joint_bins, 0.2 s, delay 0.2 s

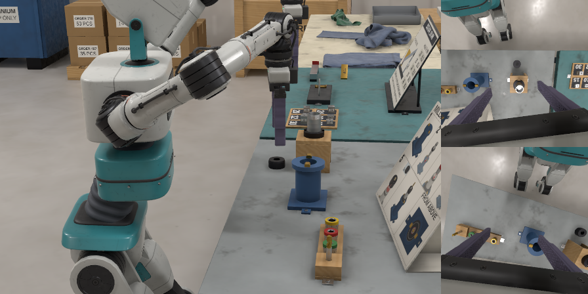R joints 127 37 -101 98 120 -98 61, 421 -161 240, 0 0 -100, 0 100 0, 128. L joints 143 24 -125 71 -43 100 -145, 478 194 330, 0 0 -100, 0 100 0, 122. Torso joints 332. Base. Camera 337 -1846 805, -3 94 -34, 100 2 -3

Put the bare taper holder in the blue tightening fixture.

117 139 120 119 115 134 107 117 107 131 134 124 112 119 126 131 126 128 128 128
